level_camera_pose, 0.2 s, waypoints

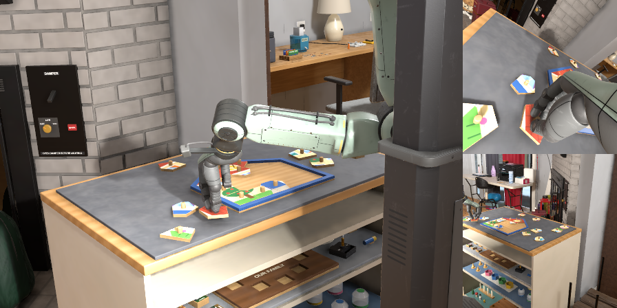R -67 558 1342, 0 100 0, -26 0 97, 3, tips 20 44 149, 31 66 150, 8 67 150, -13 48 76. Base. Camera 615, -1 31 95, 100 5 0
R483640586500600500474500597003t500500500i500500500m500500500r500500500 B500500500

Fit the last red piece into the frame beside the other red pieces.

R485637592500600500475500597001t500502500i500499500m500500499
